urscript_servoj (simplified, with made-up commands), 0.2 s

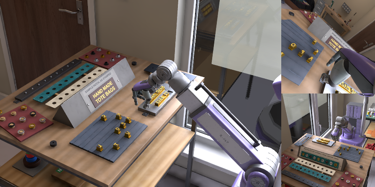R joints -4 128 68 -4 -90 3, 596 43 75, 1 -2 -100, 100 -1 1, 11, tips 15 26 122, 15 69 123, 6 36 86, -9 31 78, -18 32 70. Torso joints 289. Base. Camera -86 1203 1021, 42 -72 -55, -86 -51 1
servoj([-0.0750, 2.2291, 0.068, -0.0664, -1.5771, 0.0595])
rq_move(224)
set_thumb([0.015, 0.026, 0.122])
set_index([0.015, 0.069, 0.123])
set_middle([0.006, 0.036, 0.086])
set_ring([-0.009, 0.031, 0.078])
set_little([-0.018, 0.032, 0.070])
set_torso([0.289])
set_base([0.000, 0.000, 0.0000])

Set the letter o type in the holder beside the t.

servoj([-0.1796, 2.2142, 0.081, -0.1114, -1.5774, 0.1457])
set_index([0.015, 0.069, 0.124])
set_middle([0.006, 0.037, 0.086])
set_ring([-0.008, 0.031, 0.078])
set_little([-0.018, 0.033, 0.070])
set_base([0.000, 0.000, 0.0001])
